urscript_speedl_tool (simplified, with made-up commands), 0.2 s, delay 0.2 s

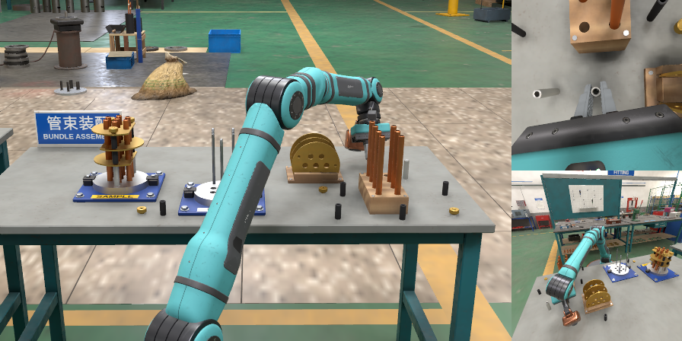R 357 633 1936, 8 88 -46, -98 0 -18, 15. Base. Camera 680, 0 32 95, 100 0 0

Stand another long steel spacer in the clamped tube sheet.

speedl(in_tool([0.101, 0.112, -0.119, 0.00, 0.00, 0.00]), a=5)
rq_move(255)
set_base([0.000, 0.000, 0.00])
